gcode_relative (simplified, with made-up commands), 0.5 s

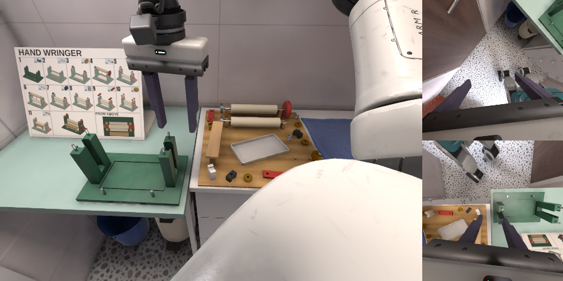R 401 -255 1090, 0 1 -100, 86 50 1, 58. L 335 286 1176, 0 0 -100, 0 -100 0, 128. Base. Head -48 42. Camera 126 -62 1335, 50 -55 -67, -74 -67 0

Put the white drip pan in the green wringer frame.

T1 G91 G1 X-32.4 Y-88.5 Z-55.0 A0.1 B0.0 C-20.9 S108.1
